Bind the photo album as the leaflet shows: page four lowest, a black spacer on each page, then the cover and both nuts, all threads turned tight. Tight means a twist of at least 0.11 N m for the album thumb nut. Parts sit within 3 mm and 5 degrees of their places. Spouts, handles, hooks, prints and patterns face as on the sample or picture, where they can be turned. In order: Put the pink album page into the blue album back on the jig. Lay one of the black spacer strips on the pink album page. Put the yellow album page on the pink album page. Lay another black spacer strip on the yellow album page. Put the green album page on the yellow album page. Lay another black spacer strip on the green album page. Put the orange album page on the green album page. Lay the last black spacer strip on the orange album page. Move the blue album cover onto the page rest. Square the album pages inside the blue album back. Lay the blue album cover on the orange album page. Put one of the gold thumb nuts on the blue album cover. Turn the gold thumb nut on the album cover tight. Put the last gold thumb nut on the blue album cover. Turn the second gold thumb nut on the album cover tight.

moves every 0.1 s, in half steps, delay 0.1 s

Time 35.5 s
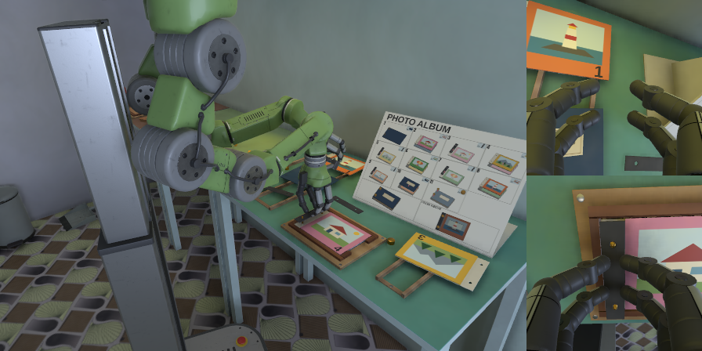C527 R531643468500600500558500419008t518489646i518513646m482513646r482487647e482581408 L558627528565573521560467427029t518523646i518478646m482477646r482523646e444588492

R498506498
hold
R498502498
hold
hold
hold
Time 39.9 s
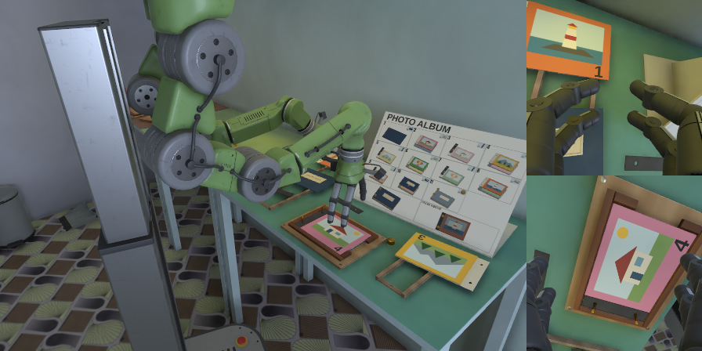C527 R552633452500600500440500420126t518426646i518574646m482575646r482426646e489581409 L558627528565573521560467427029t518523646i518478646m482477646r482523646e444588492

R535496470500564500500
R535496470500564500500
R535498470500562498500
R537498470500562498500
R537498470500564500500
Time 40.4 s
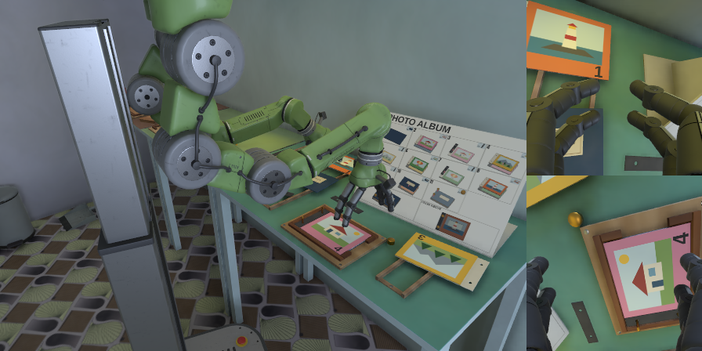C527 R562633445500600500406500465126t518426647i518574646m482574647r482426646e494583409 L558627528565573521560467427029t518523646i518478646m482477646r482523646e444588492

R535498470500564500500
R535498472500564500500
R535498472500564498500
R537500470498564498500
R535500470500564500500
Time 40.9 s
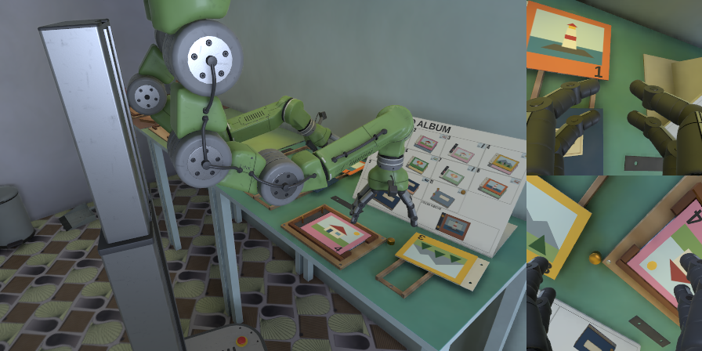C527 R572632437500600500403500522126t518426647i518574646m482574647r482426646e501584409 L558627528565573521560467427029t518523646i518478646m482477646r482523646e444588492

R535500470500564500500
R535502470500564500500
R537502470500564498500
R537502470500564498500
R535502472500564500500
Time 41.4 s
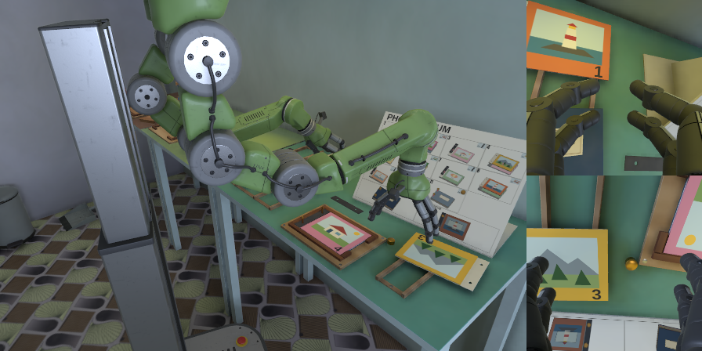C527 R582633430500600500431500572126t518426647i518574646m482574647r482426646e509584408 L558627528565573521560467427029t518523646i518478646m482477646r482523646e444588492

R535502472500564500500
R535504470500564500500
R535504470500564498500
R535504470500564498500
R535504472500564498500
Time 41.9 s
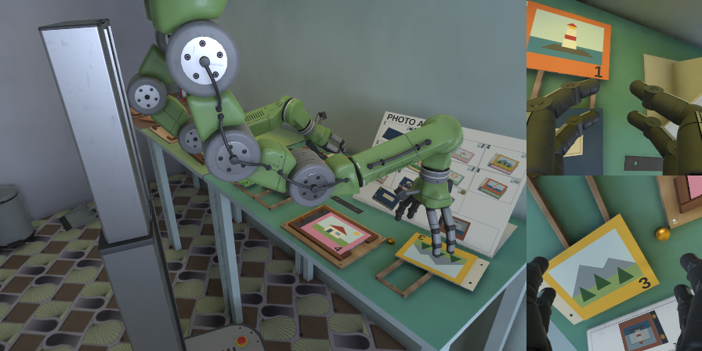C527 R593635422500600500487500599126t518426647i518574646m482574647r482426646e518584407 L558627528565573521560467427029t518523646i518478646m482477646r482523646e444588492

R535504470500564500500
R535504470500564500500
R535506472500562498500
R533506472500560498500
R530506475500554500500
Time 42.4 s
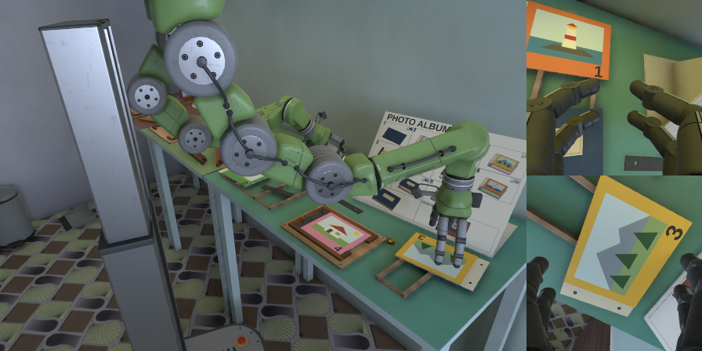C527 R602636415500600500538500593126t518426647i518574646m482574647r482426646e525582405 L558627528565573521560467427029t518523646i518478646m482477646r482523646e443588492

R526504477500548500500
R520504484500540498500
R515502486500530498500
R509500491500520498500
R506498495500512500500
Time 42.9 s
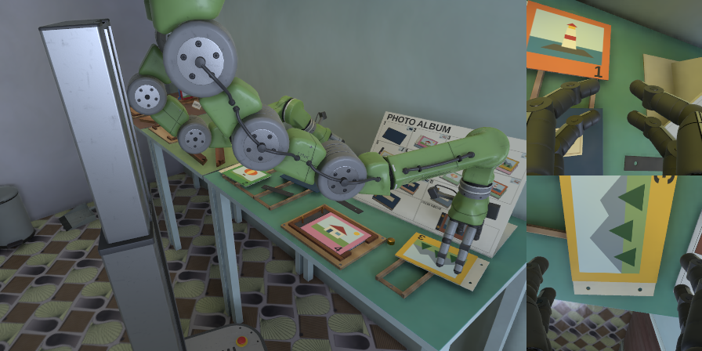C527 R608638411500600500568500573126t518426647i518574646m482574647r482426646e531579403 L558627528565573521560467427029t518523646i518478646m482477646r482523646e443588492

R500500498500506500500
hold
R498498500
hold
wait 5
R496504500
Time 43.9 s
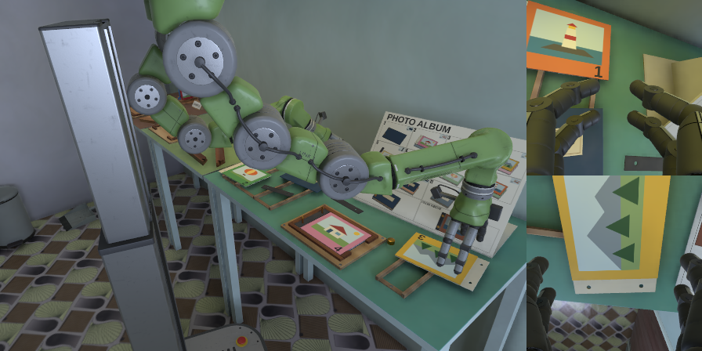C527 R609638410500600500571500570126t518426647i518574646m482574647r482426646e532578403 L558627528565573521560467427029t518523646i518478646m482477646r482523646e443588492

R496514502
R496530502
R498540500
R498540498
R498532500
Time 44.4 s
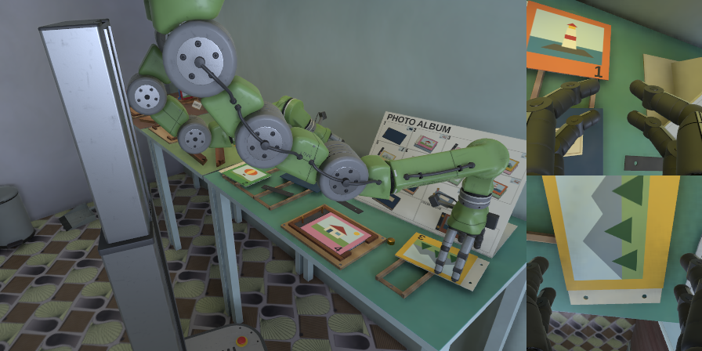C527 R609645410500600500571500570126t518426647i518574646m482574647r482426646e532579403 L558627528565573521560467427029t518523646i518478646m482477646r482523646e443588492

R498522500
R496514500
R498506500
R498502500
hold
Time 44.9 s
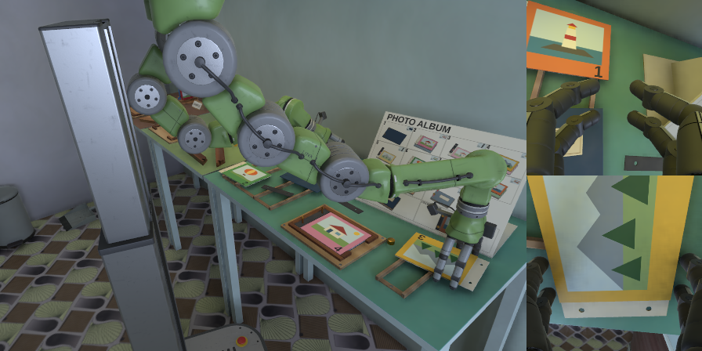C527 R609650410500600500571500570126t518426647i518574646m482574647r482426646e532579403 L558627528565573521560467427029t518523646i518478646m482477646r482523646e443588492

hold
Rt500505500i500494501m500495500r500506501
hold
Rr500505500
Rt500502500r500499500
Rt500503501i500494502m500494502r500506502
Rt500508503i500486504m500486504r500514504
Rt500512503i500480504m500480504r500520504
Rt500512503m500482504
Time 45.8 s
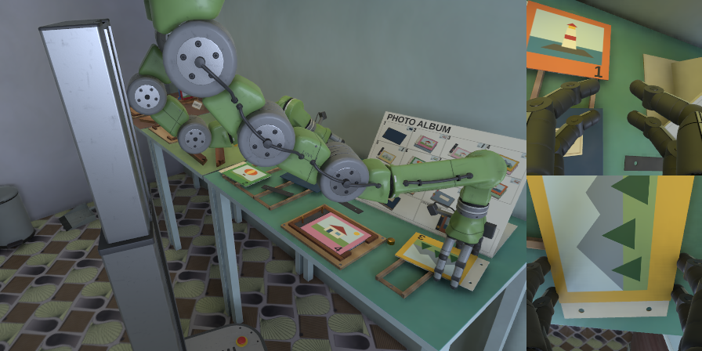C527 R609650411500600500571500570121t518431647i518568648m482568648r482431647e532579403 L558627528565573521560467427029t518523646i518478646m482477646r482523646e443588492

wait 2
R498490500
R498478500
R496456500500498498500
R490438503500492500500
R470436517500464500500
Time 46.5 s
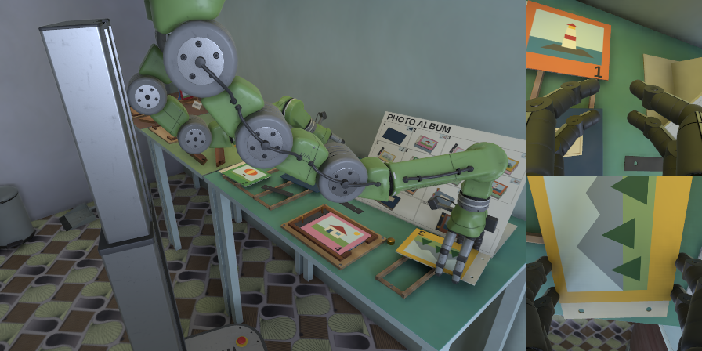C527 R609644411501600500570499571120t518431647i518567648m482568648r482432647e531580403 L558627528565573521560467427029t518523646i518478646m482477646r482523646e443588492

R447448532498434500500
R430466539498414500500
R426480544500406502500
R424490544500404502500
R426494544498404502500
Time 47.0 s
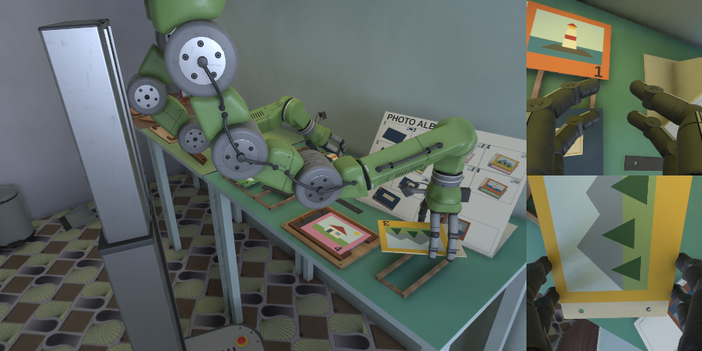C527 R594634419501600500513500599120t518431647i518567648m482568648r482432647e520584405 L558627528565573521560467427029t518523646i518478646m482477646r482523646e443588492

R426498544498404502500
R426500544500404502500
R424502544500404502500
R424504542500406502500
R424506542500406502500
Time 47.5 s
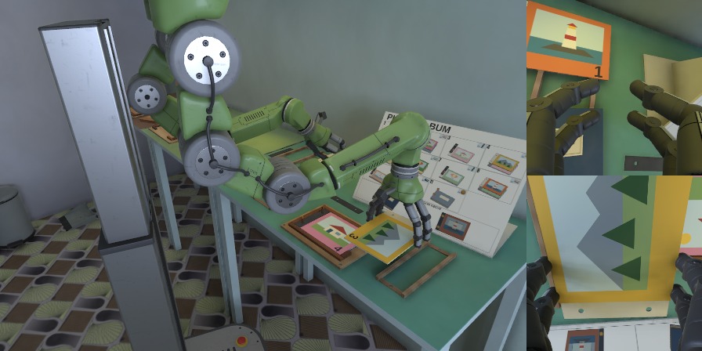C527 R575634430501600500434501575120t518431647i518567648m482568648r482432647e504588407 L558627528565573521560467427029t518523646i518478646m482477646r482523646e444588492

R426508544500406502500
R428510544500406500500
R428512542500406500500
R428514540500406500500
R428514540498410502500
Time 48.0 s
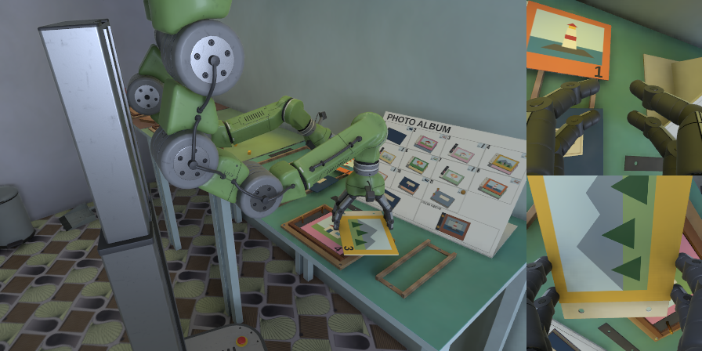C527 R556637441501600500400501500120t518431647i518567648m482568648r482432647e490589406 L558627528565573521560467427029t518523646i518478646m482477646r482523646e444588492

R437512535500422502500e465486492 Le500502500
R451510529500436500500e473486491 Le500504500
R466508520500456500500
R477506512500474502500
R488502505502488502500
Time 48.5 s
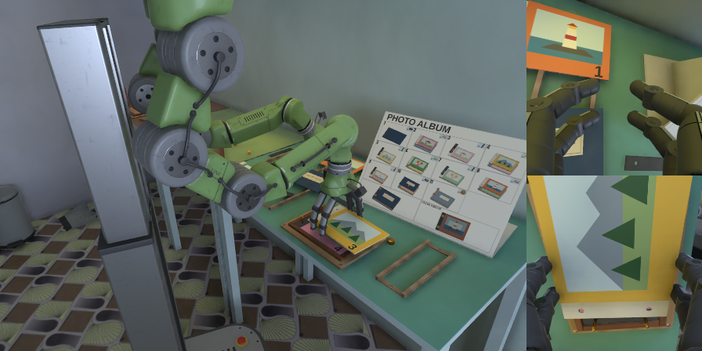C527 R543640448501600499416500445120t518431647i518567648m482568648r482432647e481587404 L558627528565573521560467427029t518523646i518478646m482477646r482523646e444589492

hold
hold
hold
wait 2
R500498498
hold
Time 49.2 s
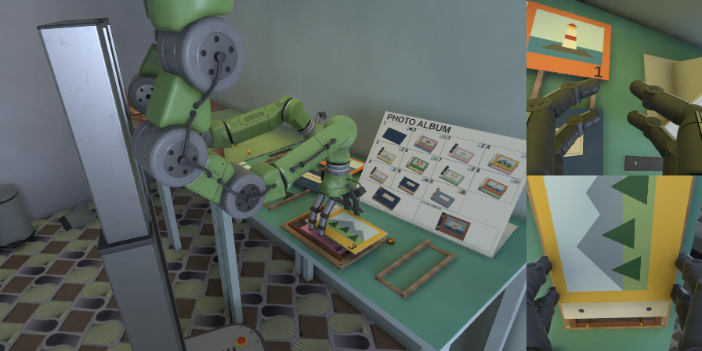C527 R542640449500600500418500443120t518431647i518567648m482568648r482432647e481587403 L558627528565573521560467427029t518523646i518478646m482477646r482523646e444589492

hold
hold
R494500505
R491500511498500498500
R484500522
R477500531
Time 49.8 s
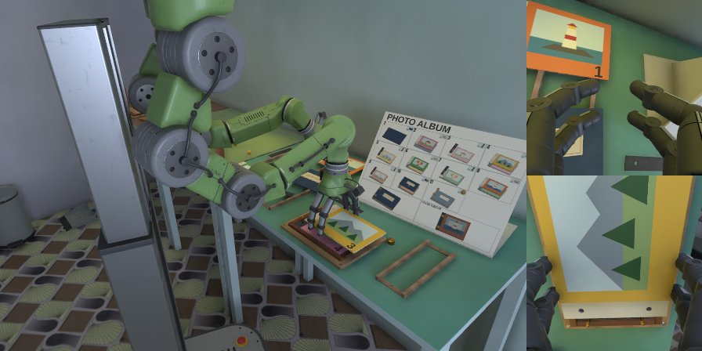C527 R542640450501600499418500443120t518431647i518567648m482568648r482432647e481587404 L558627528565573521560467427029t518523646i518478646m482477646r482523646e444589492

R473502535500500498500
R475502535
R481502526
R486500516500500500500
R493502507
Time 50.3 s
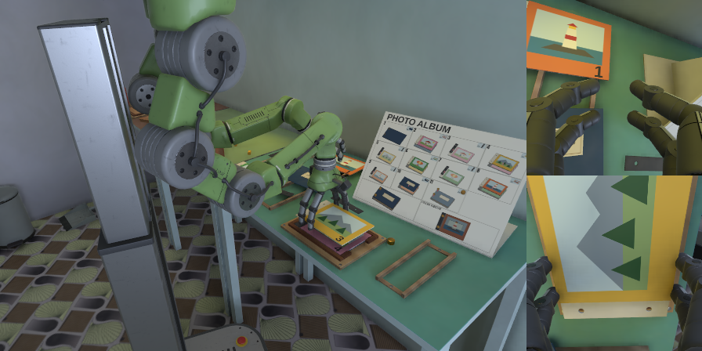C527 R536641458502600499418501443120t518431647i518567648m482568648r482432647e481588405 L558627528565573521560467427029t518523646i518478646m482477646r482523646e444589492

R496504502
R498506500
R498510498
R500512498
R500514498
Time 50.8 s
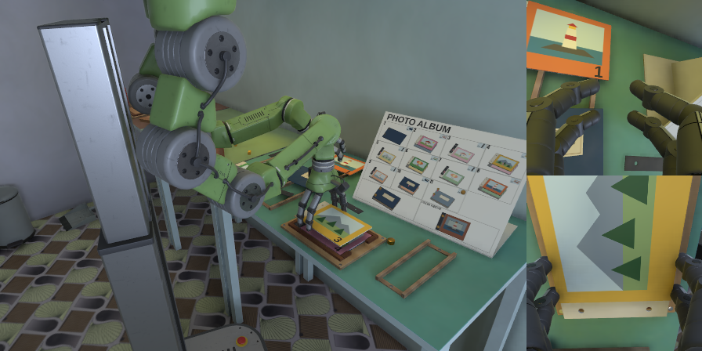C527 R536643459501600499418500443120t518431647i518567648m482568648r482432647e481589405 L558627528565573521560467427029t518523646i518478646m482477646r482523646e444589492

R500512498
R498512498
R498508500
R498506500
hold
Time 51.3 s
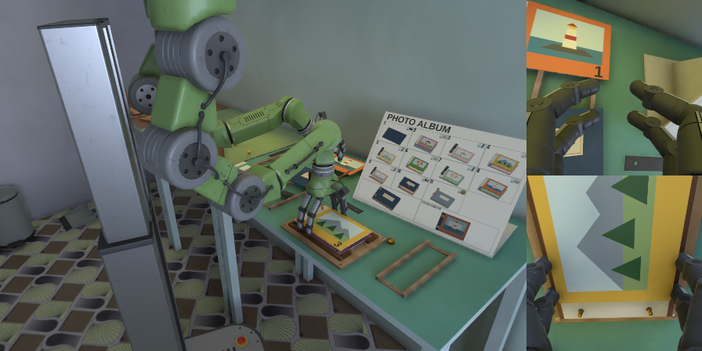C527 R536646459501600499418500443120t518431647i518567648m482568648r482432647e480590405 L558627528565573521560467427029t518523646i518478646m482477646r482523646e444589492

hold
hold
Rt500506501i500492502m500491502r500509502 L499498492494496503500
Rt500501500i500500501m500500501r500500501 L498500484488488505500
Rt500499500i500501500m500501500r500499500 L501500470477476510500
R498496498t500498500i500501500m500501500r500499500 L501504456465464516500
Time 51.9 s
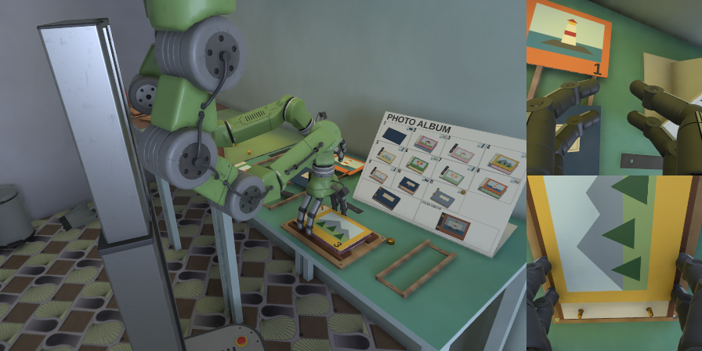C527 R536646459501600499418501443121t518431647i518568647m482569648r482431647e480590405 L558627527563575520563465431029t518523646i518478646m482477646r482523646e445588492

R498488498t500498500i500501500m500501500r500498500 L504506441458450522500
R500476498t500498500i500502500 L505512429453440529500
R508458495500502496500 L506514423453432531500
R521446488503504492500t500498500i500502500m500502500r500499500 L506516421455426533500
R546442475508510481500i500502500r500499500 L504522421462424536500
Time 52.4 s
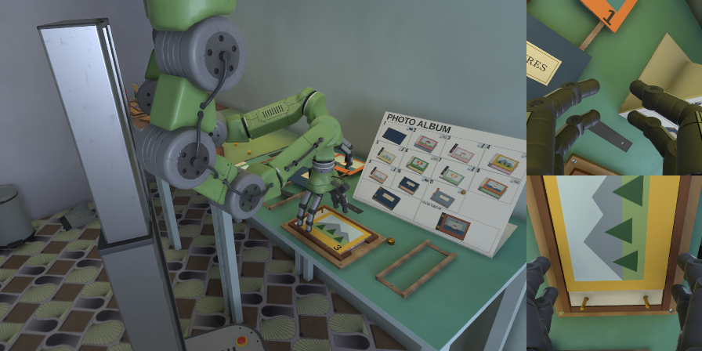C527 R536642458503600499418501443126t518428647i518571647m482571647r482428647e480589405 L559630511539591513591464481029t518523646i518477646m482477646r482523646e459585494

R568448461511518471500m500502500r500498500 L504524423468424538500
R584460453514522464500 L503522433477434533500e577472490
R591468450516522464500m500501500 L502518445485446528500e561472490
R593476450518520462500e484516484 L500514464490462519500
R593482450520520462500i500500499m500500499r500500499 L500508478495476513500
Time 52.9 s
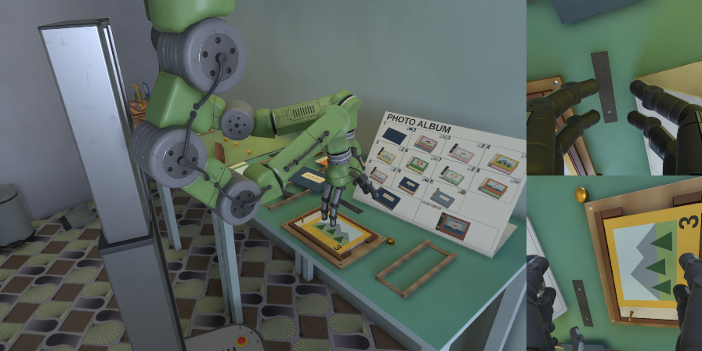C527 R555630449527596508414527457126t518426647i518574647m482574647r482426647e478590401 L559636493506600503589494546029t518523646i518477646m482477646r482523646e479579492

R593488450522520461500
R592492452522520463500
R582496457521518466500i500501500 L496500500498500500500
R567500465519514472500m500501500
R546502475514508480500 L498498500
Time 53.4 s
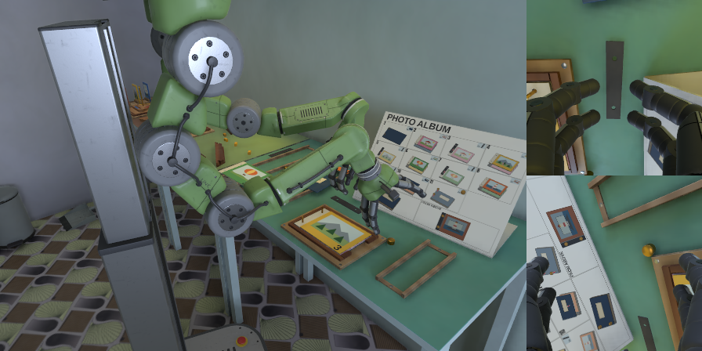C527 R580626438557581518422559480126t518426647i518573646m482573646r482426646e475594399 L559638490500600500583500555029t518523646i518477646m482477646r482523646e482577491

R527500485509506487500
R512500495
hold
hold
hold
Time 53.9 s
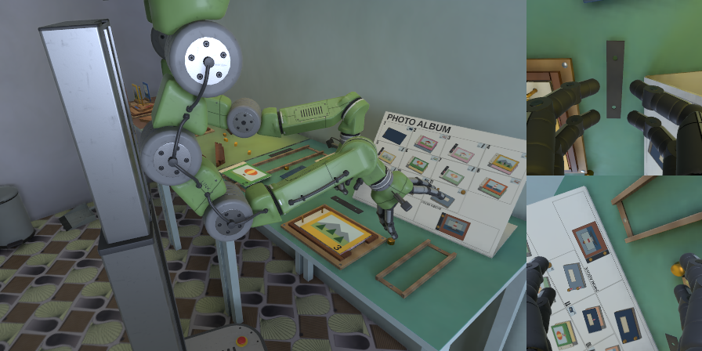C527 R588626434565573520427568488126t518426647i518574647m482574646r482426646e475596398 L559637490500600500583500555029t518523646i518477646m482477646r482523646e482577491

hold
hold
R496500502
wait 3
L498508500i500501500m500501500
L498518500t500497499i500506498m500506498r500495498
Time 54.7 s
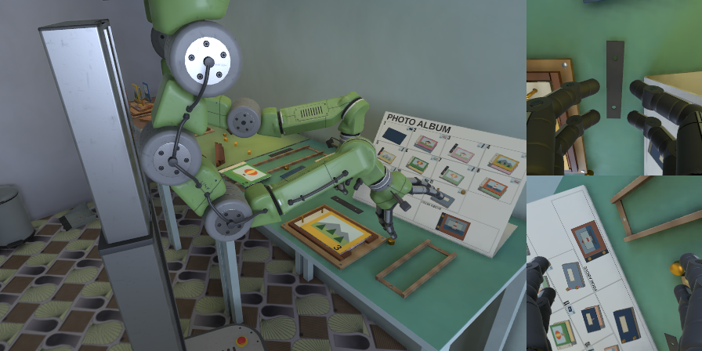C527 R588627434565573520427568488126t518426647i518574647m482574646r482426646e475596398 L559637490500600500584500555029t518523646i518477646m482477646r482523646e482577491

L498536500t500499500i500502500m500502500r500499500
L498546500500498498500t500499500i500502500m500502500r500498500
L498546500t500496499i500505499m500505499r500494499
L498538500t500497501i500503501m500503501r500497501
L498528500t500492501i500504501m500503501r500497501
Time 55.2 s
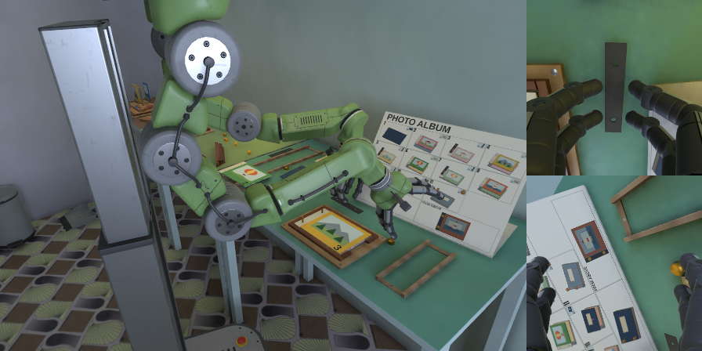C527 R588627434565573520427568488126t518426647i518574647m482574646r482426646e475596398 L559647490500600500583500556024t518521646i518481646m482481646r482520646e482581491

L498518500t500497501i500503501m500503501r500498501
L498508500t500495500i500505500m500505500r500496500
Lr500495500
Lt500496498i500505498m500504498r500496498
Lt500492497i500510496m500509496r500491496
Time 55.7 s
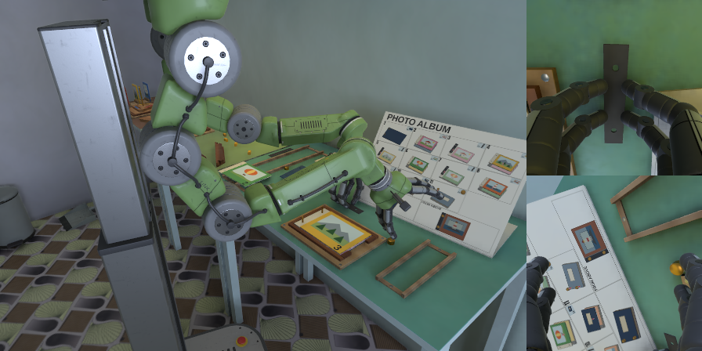C527 R587627434565573520427568488126t518426647i518574647m482574646r482426646e475596398 L559651490500600500583500556012t518514647i518486647m482486647r482515646e482582491

Lt500490496i500514494m500513494r500487494
Li500513495m500513495r500487495
Lt500490496i500516494m500515494r500484494
L498494502t500486494i500522490m500521490r500479490
L498482502m500522490r500478490
L498458500t500485493
L492440497500506500500i500522489m500522489
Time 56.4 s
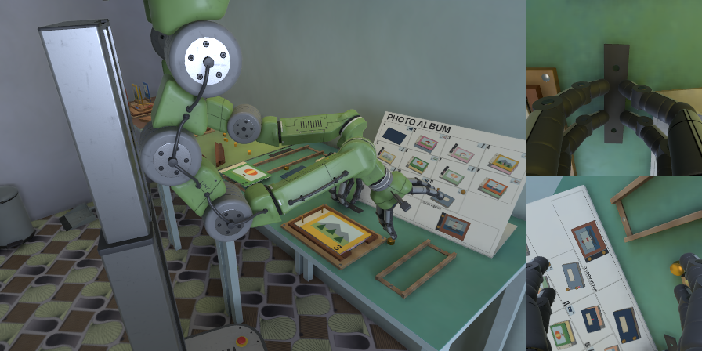C527 R588627434565573520427568488126t518426647i518574647m482574646r482426646e475596398 L560649490500600500583500556008t518511646i518487646m482487646r482514646e482582491

L470434487500532500500
L449440475500558500500
L430458467500580502500
L422478462502590502500
L418494462502594502500
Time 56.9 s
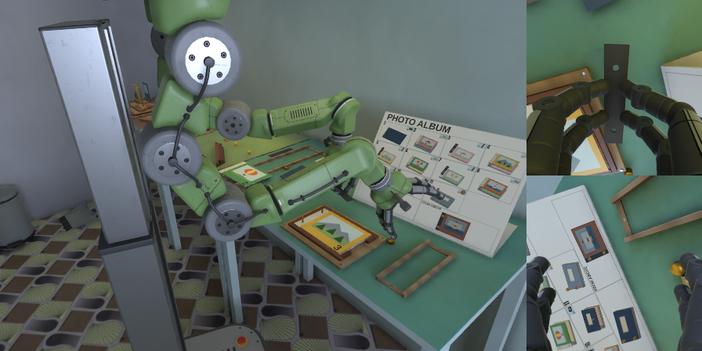C527 R588627434565573520427568488126t518426647i518574647m482574646r482426646e475596398 L551635486501600500597499524008t518511646i518487646m482487646r482514646e474578490

L420502462500594502500
L422508462498594502500
L424510464498588502500
L434512469500578500500
L447510475500564500500
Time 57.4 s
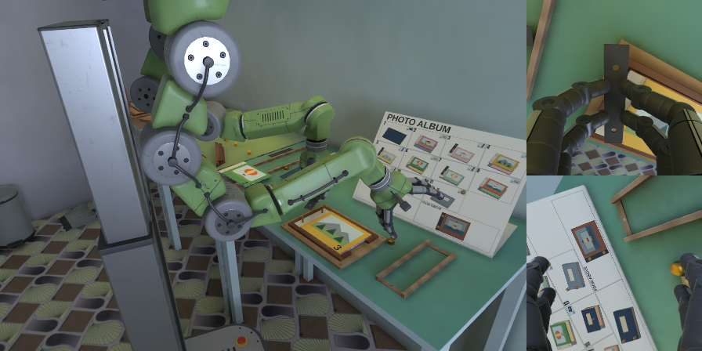C527 R588627434565573520427568488126t518426647i518574647m482574646r482426646e475596398 L531636476500600500583500444008t518511646i518487646m482487646r482514646e455578490

L462508482500544500500
L475504489500526502500
L487502495500512502500
hold
hold
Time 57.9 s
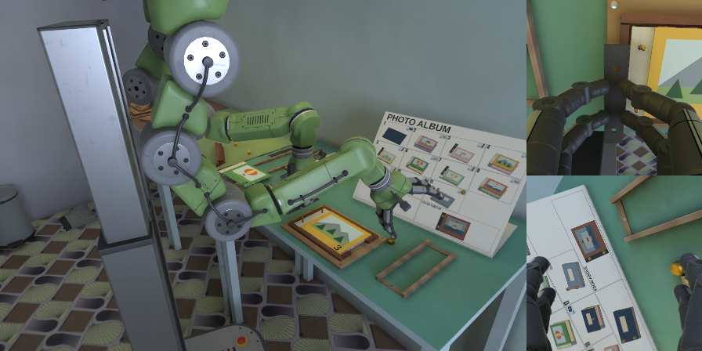C527 R588627434565573520427568488126t518426647i518574647m482574646r482426646e475596398 L522637472500600500558500418008t518511646i518487646m482487646r482514646e448577490

L506500497
L513500493
L525502487
L533502485
L529502485
